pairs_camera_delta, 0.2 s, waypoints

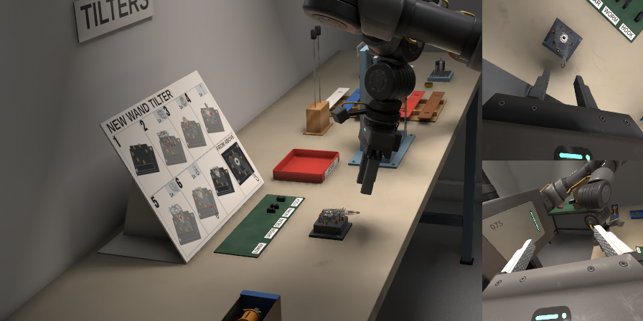R 384 -279 1676, 8 39 -92, -100 8 -5, 110. L 242 44 1570, -17 93 33, 0 -33 94, 45. Base. Camera 672, -6 -94 -33

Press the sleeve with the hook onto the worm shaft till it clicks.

R: position x=-1 y=+0 z=+0 rotation rx=+0.0 ry=+0.0 rz=+0.0 | L: position x=+1 y=-4 z=-1 rotation rx=+0.0 ry=-0.1 rz=+0.6 | base forward=+0 left=+0 turn_left=+0.0
